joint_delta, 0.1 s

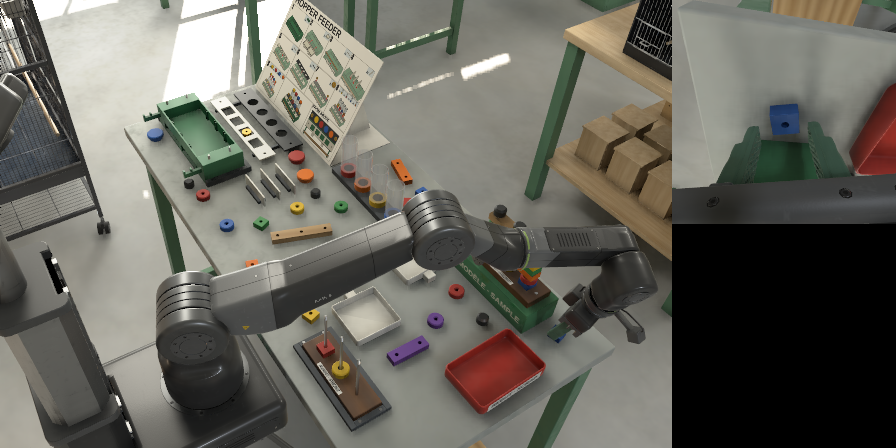R joints 20 77 21 16 93 54, 728 -250 34, -9 33 -94, -97 -26 0, 43. Torso joints 464. Base. Camera -89 -707 1143, 37 60 -71, 86 -51 1

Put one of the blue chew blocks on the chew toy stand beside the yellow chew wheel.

R502510502499488495500 B500500500
